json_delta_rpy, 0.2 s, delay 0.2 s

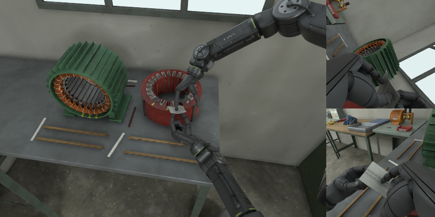R 514 -80 162, -56 43 -71, 65 75 -6, 48, tips 13 -2 105, 13 80 106, 6 37 62, -8 34 56, -18 33 50. L 512 -26 160, 67 -65 36, -70 -71 0, 10, tips 12 -24 105, 12 -57 106, 5 -36 62, -8 -33 56, -18 -33 50. Base. Camera 248 386 742, 42 -52 -75, -78 -63 0

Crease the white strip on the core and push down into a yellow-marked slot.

{"right": {"position": {"x": -0.8, "y": 0.2, "z": -0.2}, "grip": 0.59}, "left": {"position": {"x": 1.7, "y": -1.5, "z": 4.0}, "grip": 0.12, "index": {"index_x": 0.2, "index_y": 1.7, "index_z": -1.1}}}
